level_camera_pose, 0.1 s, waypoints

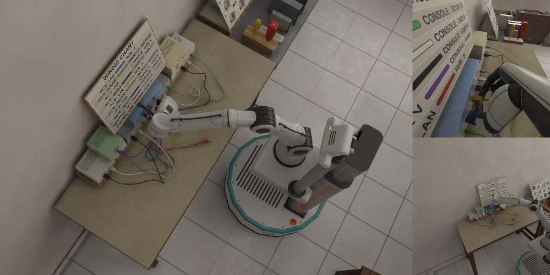R -139 1863 783, -44 88 19, 62 14 77, 2, tips 28 47 154, 28 78 157, 9 62 90, -14 58 81, -31 59 73. Base. Camera 1973, 5 94 33, 100 -6 0
R465966446456588519562514577002t500500500i500500500m500500500r500500500l500500500 B500500500

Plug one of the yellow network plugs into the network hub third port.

R465968446458588521562512577001t499521490i503481487m500501501r500500501l500500501 B500499500
